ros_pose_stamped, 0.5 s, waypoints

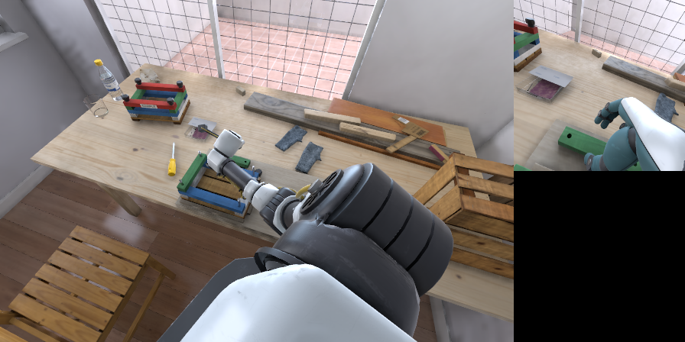R 536 -461 84, 34 11 -93, 31 -95 0, 49, tips 15 15 124, 23 79 125, 7 79 126, -10 40 66, -22 39 59. Base. Head -51 54. Camera 38 -62 793, 37 -45 -81, -77 -64 0
pose: {position: {x: 0.5362, y: -0.4607, z: 0.0843}, orientation: {x: -0.971, y: -0.152, z: -0.181, w: 0.030}}
gripper: {position: 0.0488}
thumb: {thumb_x: 0.0149, thumb_y: 0.0149, thumb_z: 0.1243}
index: {index_x: 0.0233, index_y: 0.0788, index_z: 0.1254}
middle: {middle_x: 0.0065, middle_y: 0.0786, middle_z: 0.1256}
ring: {ring_x: -0.0099, ring_y: 0.0399, ring_z: 0.0659}
little: {little_x: -0.0217, little_y: 0.0394, little_z: 0.0593}
base: {forward: 0.0000, left: 0.0000, turn_left: 0.000}
head: {pan: -0.882, tilt: 0.939}

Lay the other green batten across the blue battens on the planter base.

pose: {position: {x: 0.5307, y: -0.4619, z: 0.0744}, orientation: {x: -0.970, y: -0.156, z: -0.182, w: 0.027}}
gripper: {position: 0.0457}
thumb: {thumb_x: 0.0149, thumb_y: 0.0179, thumb_z: 0.1243}
index: {index_x: 0.0233, index_y: 0.0786, index_z: 0.1253}
middle: {middle_x: 0.0065, middle_y: 0.0766, middle_z: 0.1256}
ring: {ring_x: -0.0099, ring_y: 0.0398, ring_z: 0.0659}
little: {little_x: -0.0209, little_y: 0.0388, little_z: 0.0596}
base: {forward: 0.0002, left: 0.0001, turn_left: 0.000}
